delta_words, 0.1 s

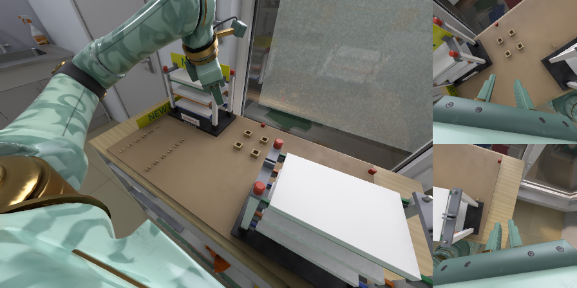R 484 210 4, 24 91 35, 97 -19 -15, 15. L 3 211 406, 24 91 35, 21 30 -93, 40. Base. Head 34 45. Camera 547, 0 71 71, 100 0 0

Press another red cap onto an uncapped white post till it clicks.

R down 22 L right 1 down 23 tipaway 0 B500500500
